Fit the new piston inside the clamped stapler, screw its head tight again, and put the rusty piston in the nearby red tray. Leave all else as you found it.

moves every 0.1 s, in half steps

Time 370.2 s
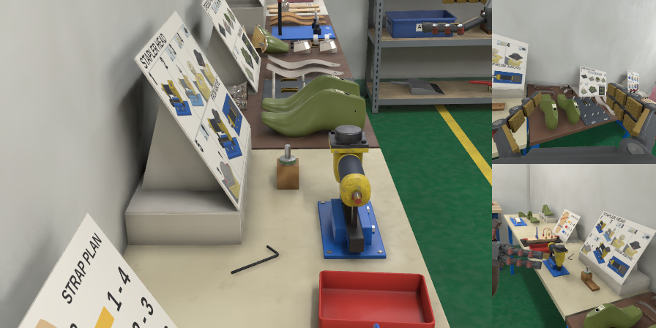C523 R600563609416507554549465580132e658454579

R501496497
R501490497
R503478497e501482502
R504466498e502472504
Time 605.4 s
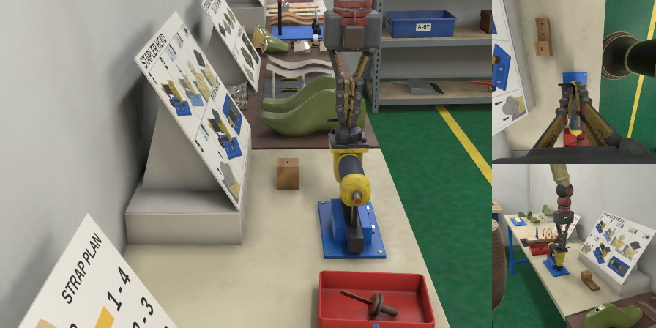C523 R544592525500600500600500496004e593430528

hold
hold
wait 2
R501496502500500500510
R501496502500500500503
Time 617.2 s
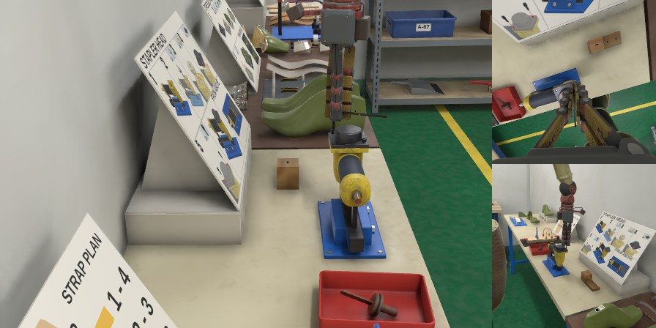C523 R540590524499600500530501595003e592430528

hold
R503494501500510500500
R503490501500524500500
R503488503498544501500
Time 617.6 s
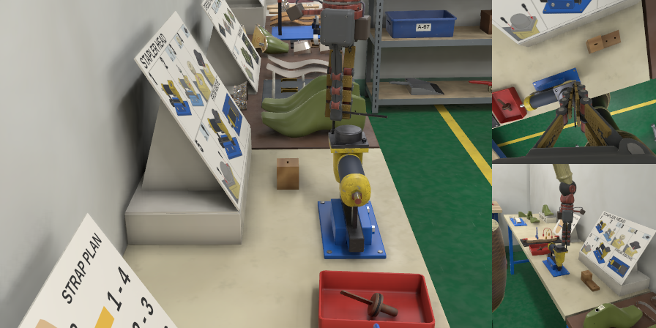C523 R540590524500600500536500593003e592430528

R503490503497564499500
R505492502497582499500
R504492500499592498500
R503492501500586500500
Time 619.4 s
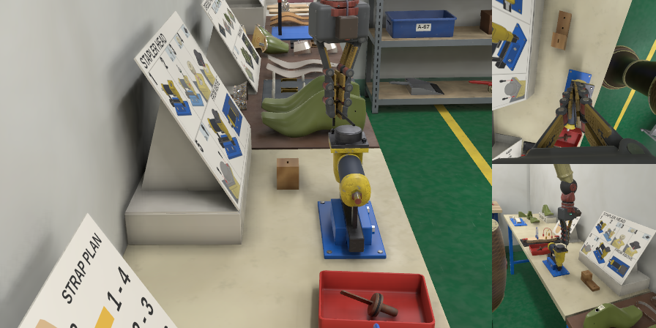C523 R538589523500600500597500523003e592429528

hold
hold
hold
R503502503
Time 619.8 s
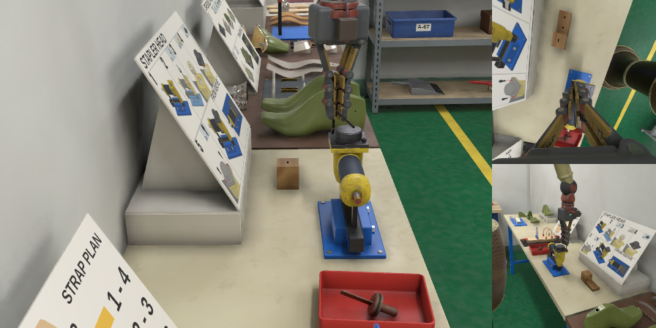C523 R539589523500600500597500523003e592430528

R502506504
R502506504
hold
hold
R503500501
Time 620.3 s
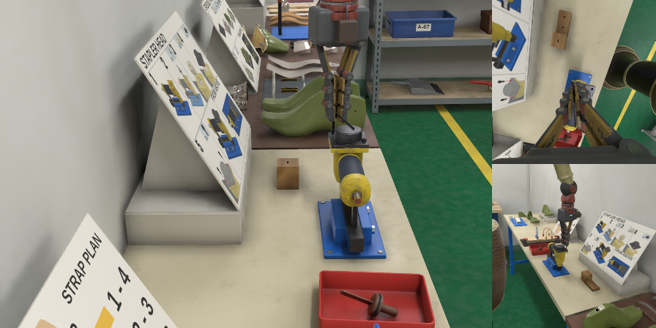C523 R538590524500600500597500523003e592430528

R504498498
hold
R505498502
hold
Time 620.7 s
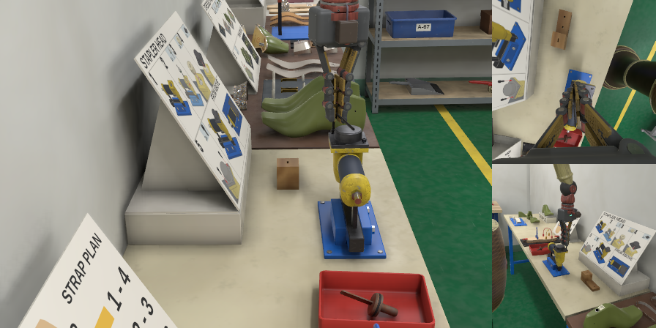C523 R539590523500600500597500523003e592430527

R502498505
R502498504
R501498502
hold
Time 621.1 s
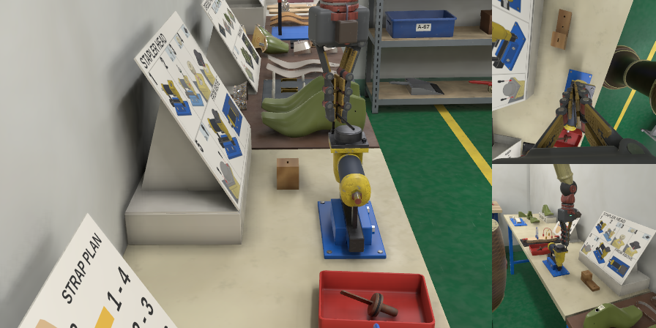C523 R538590523500600500597500523003e592430528

R502498499
R503498501
hold
R503500503
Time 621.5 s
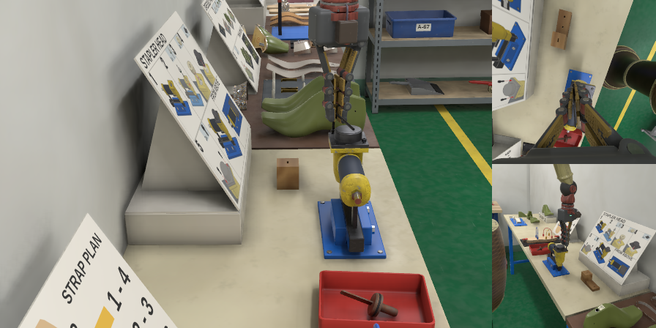C523 R539590523500600500597500523003e592430528

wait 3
R503500503500498500500
R503500503500482500500
R503500503500464500500
R505500502500452500500
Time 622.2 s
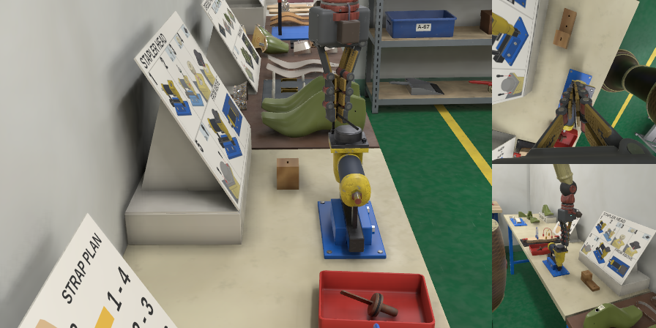C523 R539590523500600500594500534003e592430528

R505498502500450500500
R503496503500450500500
R503496503500452500500
R503496501500508500500
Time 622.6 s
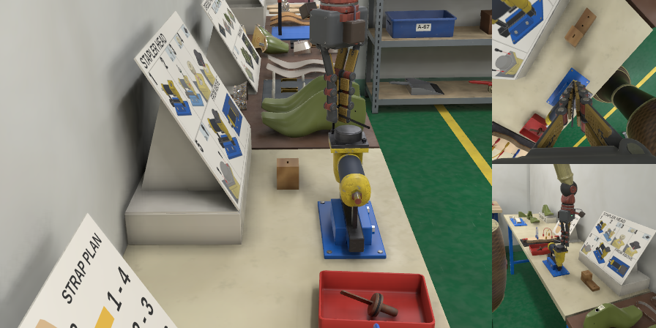C523 R539591524501600500578500563004e591431528

R503496501499526503500
hold
hold
hold
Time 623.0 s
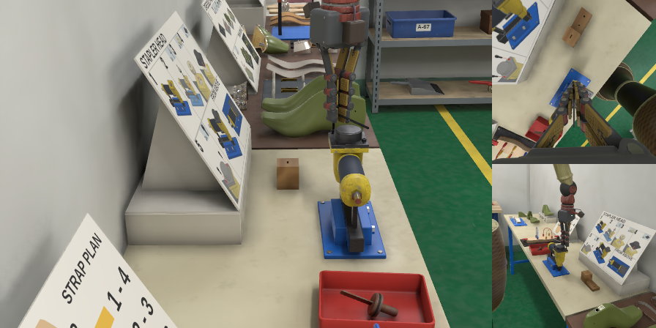C523 R539591524500600500585500553003e592431528

R500496500500546500500
R498496501498592501500
R498498501498620501500
R496498502498620501500
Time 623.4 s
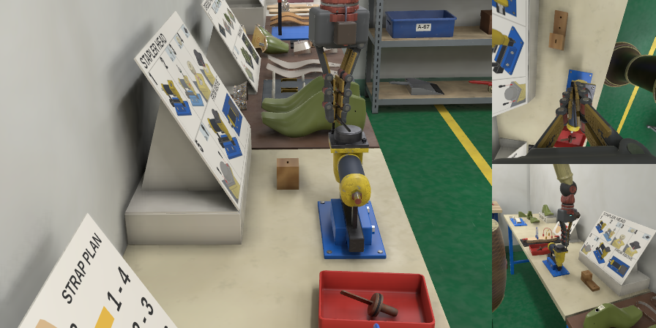C523 R538591523499600500600501506003e591431528

R497498503497622499500
R497498503496622500500
R498498505496622502500
R500498504498620501500
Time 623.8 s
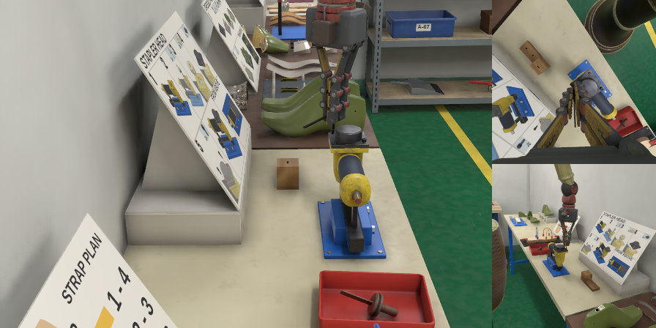C523 R537591524500600500571500430003e591431528

R501498506498622501500
R501498506497622499500
R503498507497622499500
R503498507497622499500
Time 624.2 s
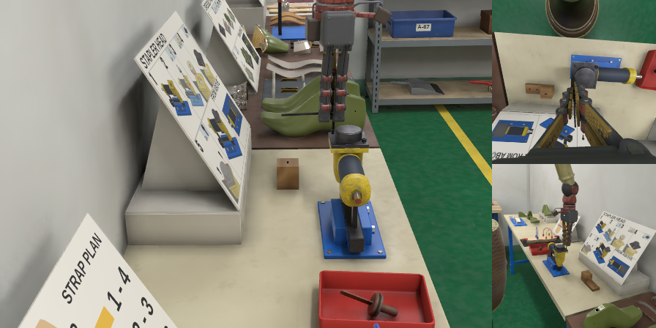C523 R537591525500600500496500400003e591431528

R505498506498622501500
R507498506498622501500
R507498506498620501500
R506498504497620499500
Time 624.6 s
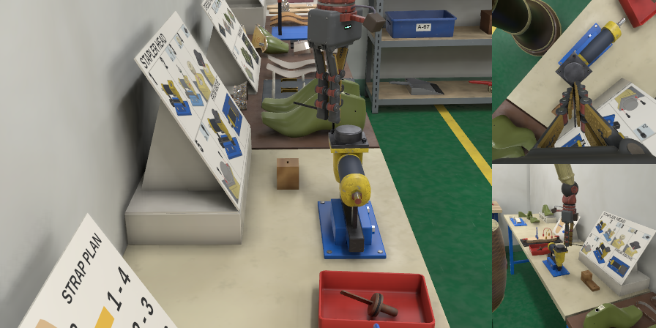C523 R537591526499600501423500436003e591431529

R508498503497622499500
R508498503497622499500
R509498500498622501500
R508498499498622501500
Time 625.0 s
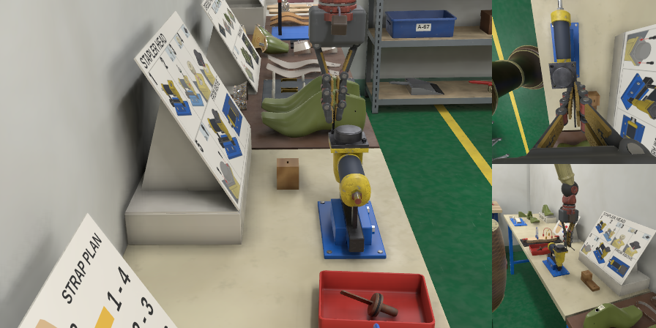C523 R538591526500600500401500515003e591431529

R508498499498622501500
R505498498496622500500
R505498498496622500500
R505496496497614499500
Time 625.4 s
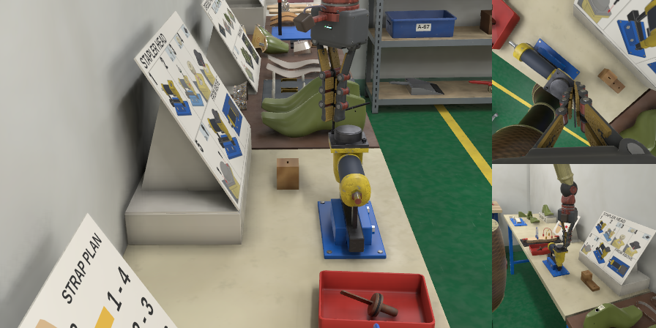C523 R539591525500600500445500583003e592431529

R504492498498574501500
R503488501500522500500
R502488504500456500500
R500492504500406500500
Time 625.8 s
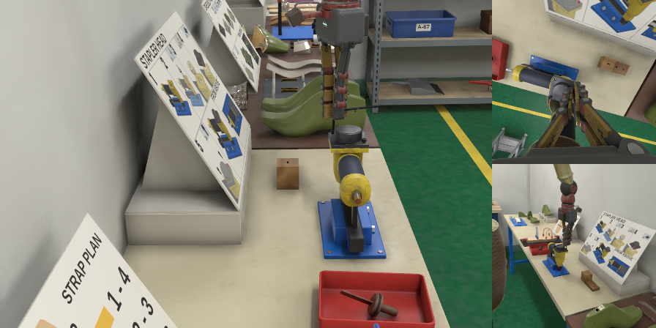C523 R539590525500600500464500593003e593430528

R499496507500378500500
R496496506502372499500
R498496505503372501500
R499498503503372501500
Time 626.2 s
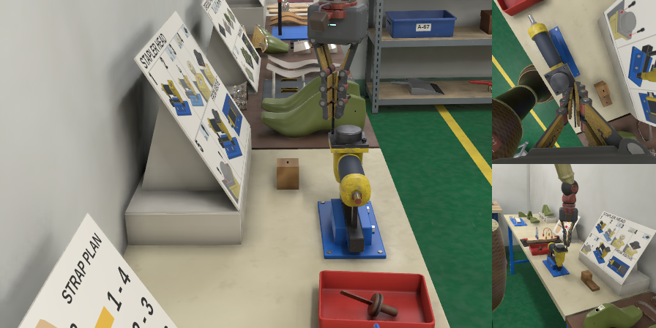C523 R538589526501600500406500534003e592430529

R498496501502372499500
R496496500502372499500
R496496500500370500500
R497498499500370500500
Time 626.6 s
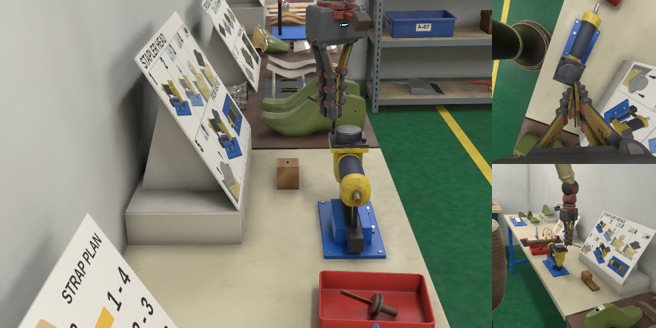C523 R538590526500600500414501449003e592431529

R499496498501372502500
R499496498503372501500
R501496497503372501500
R500498496502370499500
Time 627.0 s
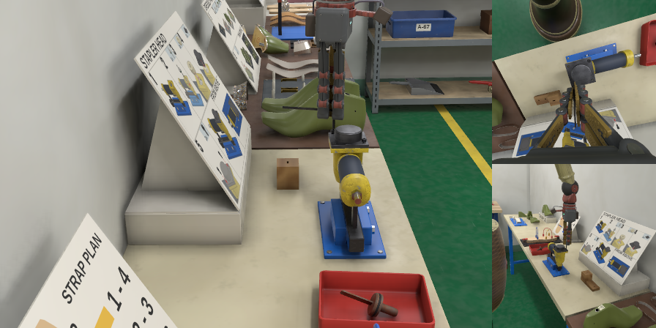C523 R537589525500600500485500401003e592431528

R503498497502370499500
R505496496502372499500
R507496497501372502500
R508496499501372502500
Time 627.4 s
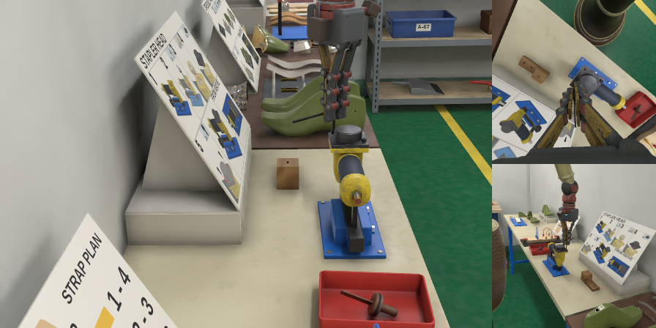C523 R537589524500600500567500426003e592431528

R507496501503370501500
R507496501502370499500
R507498501502370499500
R507498501502372499500
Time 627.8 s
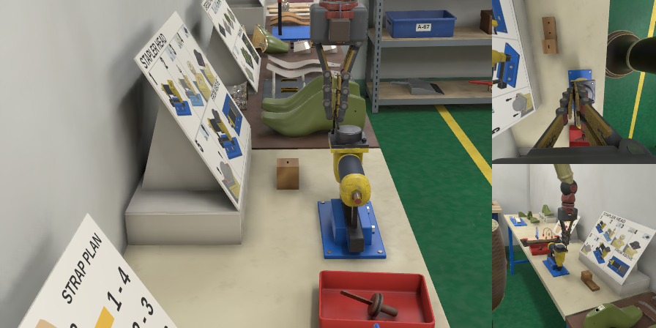C523 R538589523500600500600500506003e592430528

R506498504501372502500
R507496506501380502500
R506496504500420500500
hold
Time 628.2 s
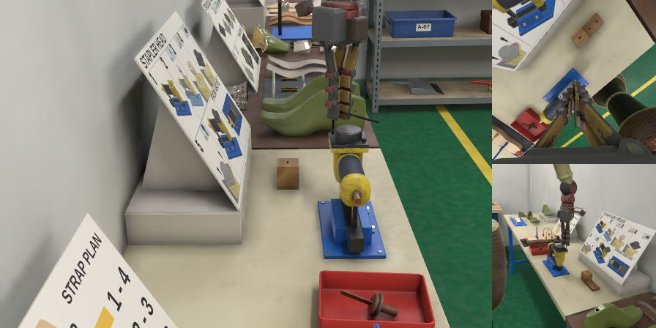C523 R539589524500600499568500573003e593430528

R503498501500494500500
hold
hold
R503502503500500500500
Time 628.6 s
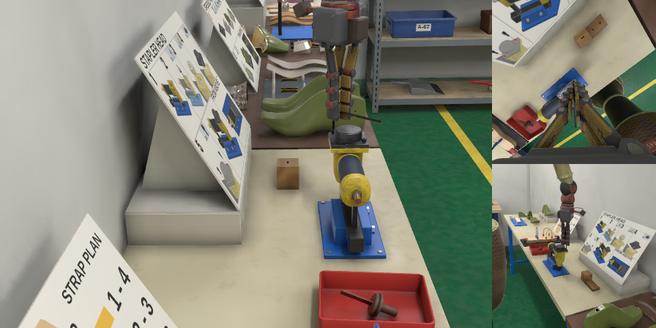C523 R539590524500600500566500575003e593430528

R503506503
R502506504
hold
hold
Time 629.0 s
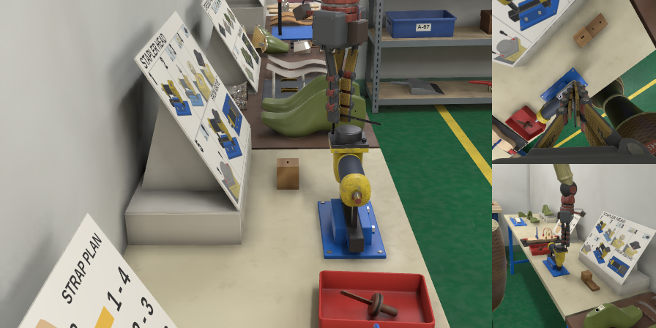C523 R539591524500600499566500575003e592431528

R500498500500548500500
R499496498498598501500
R497496499498626501500
R498496501498628501500
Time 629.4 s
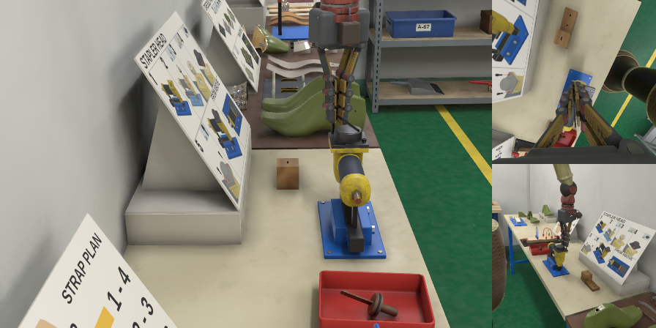C523 R538591523500600500598500521003e592431528

R498496501497628499500
R497496503497630499500
R498496505497630499500
R500496504498630501500
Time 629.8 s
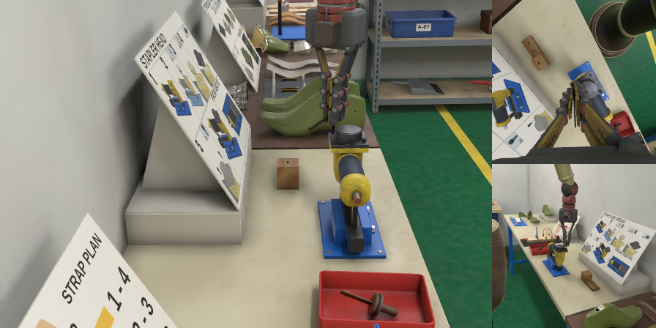C523 R537591524500600499578500438003e591431528

R501498506500628500500
R501498506498628501500
R503498507497630499500
R503498507497630499500
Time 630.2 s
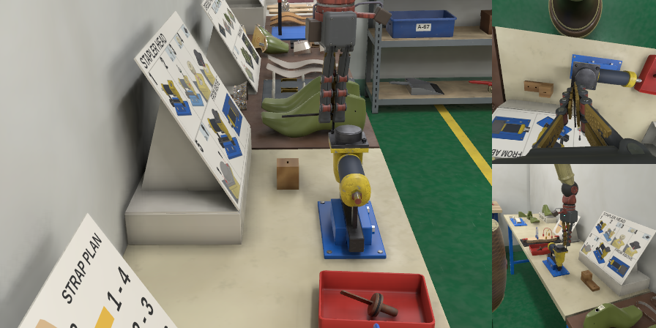C523 R537591525499600500501500400003e591431528

R505498506497628499500
R507498506497628499500
R507498506498630501500
R509498505497630499500
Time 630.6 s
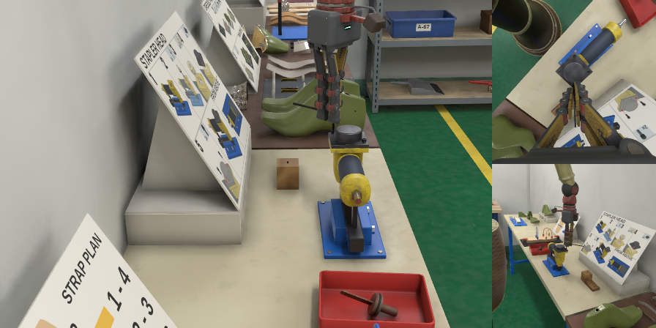C523 R537591526500600500423500436003e591431529

R508498503497628499500
R510498502497628499500
R509498500497630499500
R509498500497630499500
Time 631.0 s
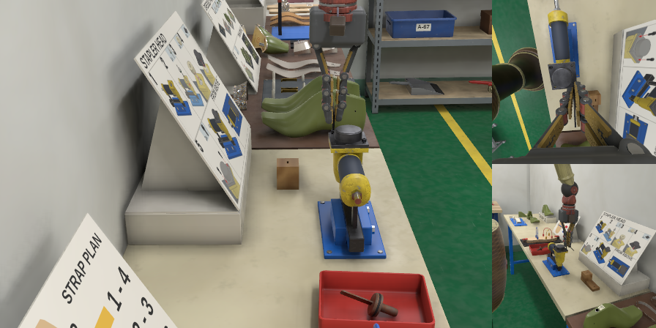C523 R538591526500600500402500520003e592431529

R508498499497628499500
R508498499498628501500
R507498497498628501500
R505496498497622499500
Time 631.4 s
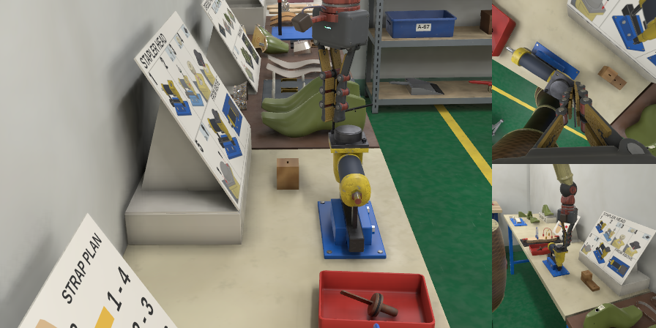C523 R539591525500600500453500588003e592431529

R504492498497580499500
R503488501499526498500
R502486504500456500500
R500490504500406500500
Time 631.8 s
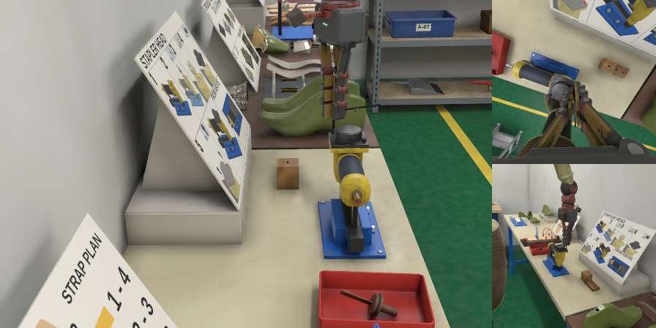C523 R539590525501600500456500590003e593430529

R500496504501378502500
R498498505503372501500
R498498505503372501500
R495498504502372499500
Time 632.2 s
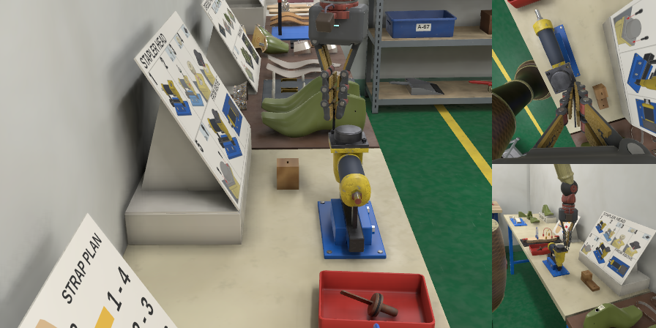C523 R539590526500600500403500524003e593430529

R496496502502372499500
R496496502502370499500
R497496499501370502500
R499498498500372500500
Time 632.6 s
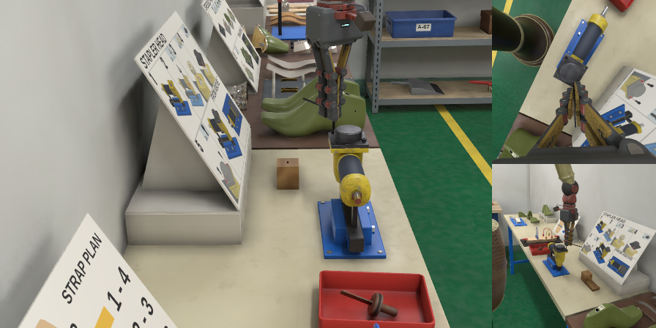C523 R538590526500600500420500440003e592431529

R499496498502372499500
R499496498503372501500
R500496496503370501500
R503498497502370499500
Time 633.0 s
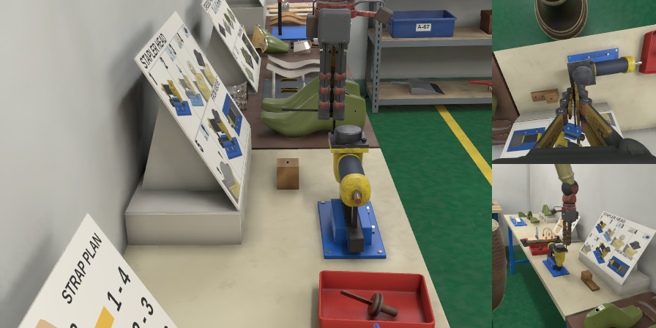C523 R537590525500600501496501400003e592431528

R503496497502370499500
R504496498500372500500
R505496498501372502500
R508498499503372501500
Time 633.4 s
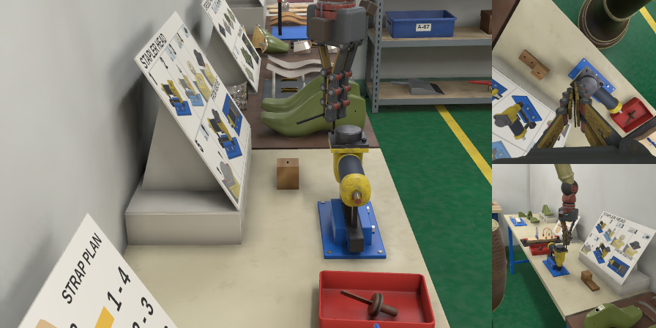C523 R537590524500600500575500434003e592431528

R508498499503372501500
R506496499502372499500
R507496501502370499500
R506496504502370499500
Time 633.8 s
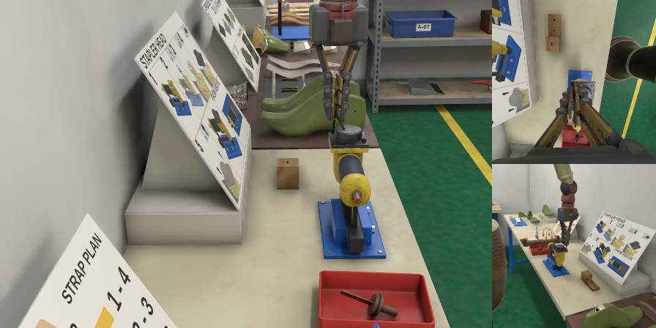C523 R539590523500600500599500516003e592430528

R508498503500370500500
R506496504500380500500
R506498504501420502500
hold
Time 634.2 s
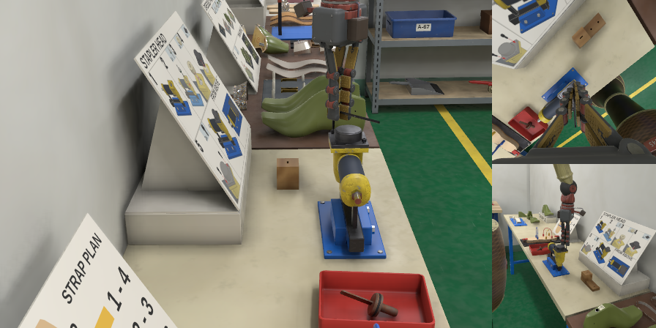C523 R539590524500600500566500575003e593430528

R503498503500494500500
hold
R501496502
hold
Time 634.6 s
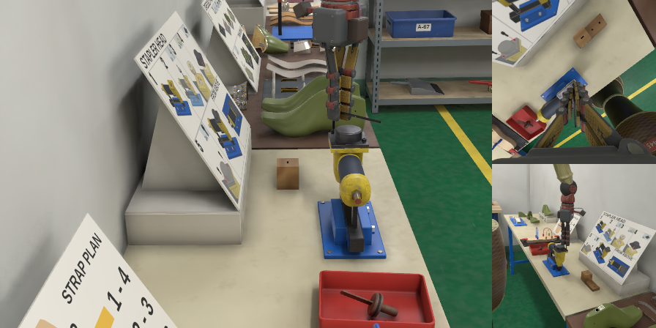C523 R539590524500600500566500575003e593430528

R503498501
R503504501
R503506501
hold
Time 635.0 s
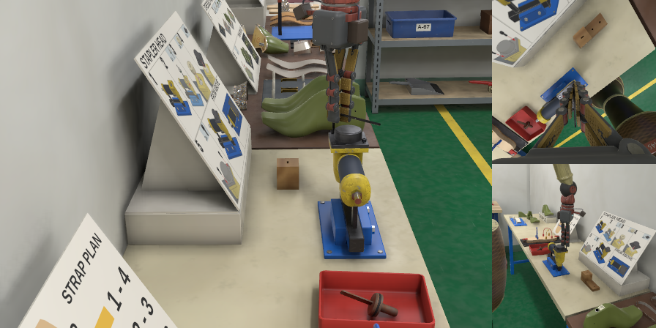C523 R539591524500600500566500575003e592431528

hold
hold
R500496500498548501500
R498496501498598501500
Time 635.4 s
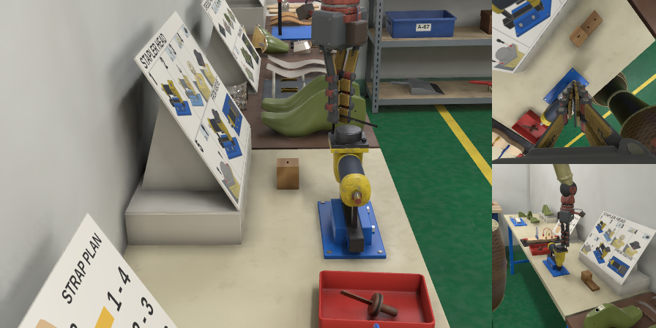C523 R539591524500600500580500560003e592431528

R497496499498626501500
R496496502498626501500
R496498502497628499500
R497498503497628499500
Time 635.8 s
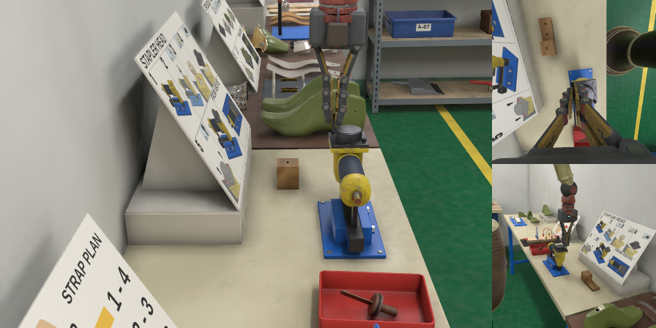C523 R538591523500600500597500477003e591431528

R497498503498628501500
R498498505498628501500
R501498506498630501500
R501498506498630501500
